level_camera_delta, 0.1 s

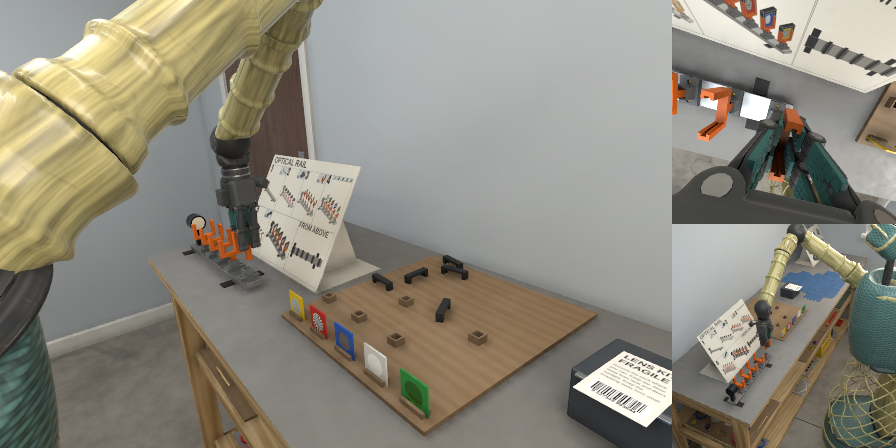R -235 308 918, 1 100 -3, 59 -3 -81, 13. Base. Camera 1284, -2 30 95, 100 8 0

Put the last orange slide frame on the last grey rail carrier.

R489505508501500500487 B500500500
